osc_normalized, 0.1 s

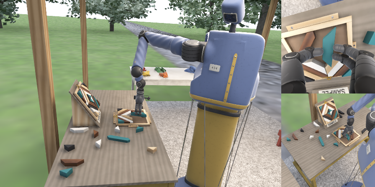R 147 -585 913, 0 0 -100, 94 35 0, 25, tips 0 -25 159, 15 23 160, -15 23 161. Base. Camera 1479 119 1659, -83 -44 -35, -49 87 6

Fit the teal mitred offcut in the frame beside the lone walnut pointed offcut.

[-0.148, -0.065, 0.000, -0.005, 0.001, -0.152, 0.86, 0.000, 0.000, 0.000, 0.000, 0.000, 0.000, 0.000, 0.000, 0.000, 0.000, 0.000, 0.000]
